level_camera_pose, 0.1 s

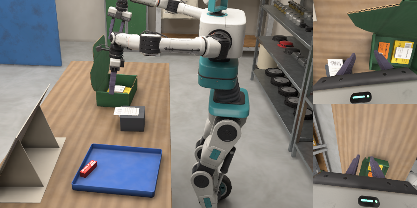R -235 604 2042, -25 97 -7, 96 24 -12, 40. L -212 747 1646, -15 99 -5, -11 4 99, 74. Base. Camera 868, 1 45 89, 100 -2 0
R441651761475597493596524488040 L447687661485599495489504599074 B500500500

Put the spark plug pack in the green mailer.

L446687647486599491477506597074
